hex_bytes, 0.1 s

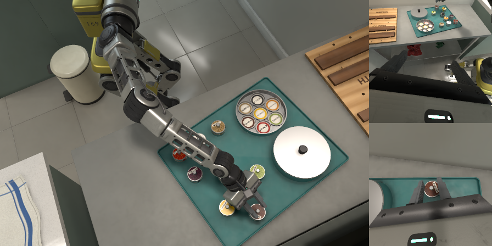R 139 1049 193, 53 69 -49, -68 0 -73, 32. L 29 795 1096, 16 58 -80, -99 13 -10, 110. Camera 1142, -8 90 43, 100 9 0

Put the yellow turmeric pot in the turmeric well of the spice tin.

7D58387AC800800800B4E800800800800800800000
